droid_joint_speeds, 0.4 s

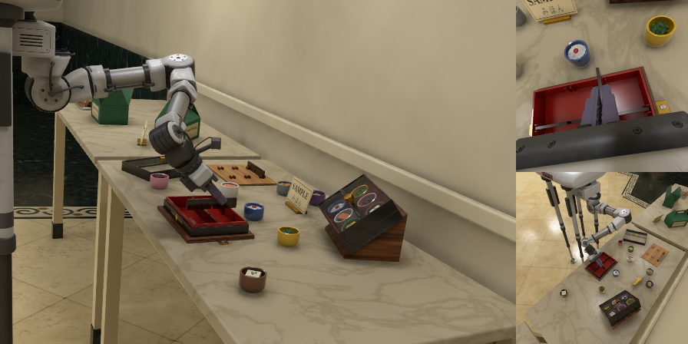R joints 0 103 106 122 125 94 -124, 615 -350 80, 71 -2 -71, -3 -100 0, 4. Torso joints 607. Base. Camera -16 -1669 543, 47 85 -25, 88 -46 11

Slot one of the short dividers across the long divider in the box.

[0.01, -0.02, 0.01, 0.00, 0.01, 0.00, -0.01, 1.00, 0.000, 0.000, 0.000, 0.000]
